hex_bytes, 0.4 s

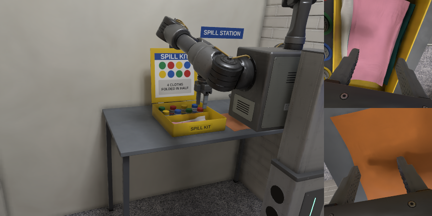R 482 490 1285, 0 100 1, -35 -1 94, 60. L 230 400 1231, 0 100 0, 35 0 -94, 60. Base. Camera 1340, 1 33 94, 100 -4 0

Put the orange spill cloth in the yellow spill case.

4F59CC7C9800800800755C47700819800800800754800800800
